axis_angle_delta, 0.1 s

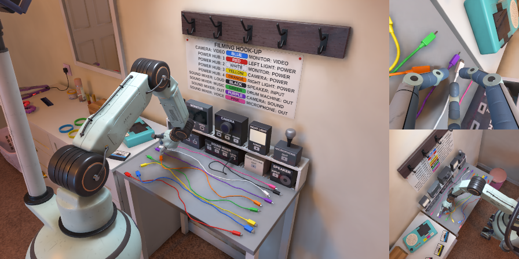R 536 255 51, 12 69 -71, 91 21 36, 20, tips 0 -18 146, 16 9 147, -16 9 147. Base. Camera -289 -666 863, 65 56 -51, 64 -77 -4

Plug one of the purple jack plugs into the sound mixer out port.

position: 0.0 0.0 0.0; rotation: 0.94 -0.33 0.08 0.4; gripper: 2.0; thumb: 0.0 0.1 0.0; index: 0.0 0.0 0.0; middle: 0.1 0.1 0.0
base: 0.0 0.0 0.0
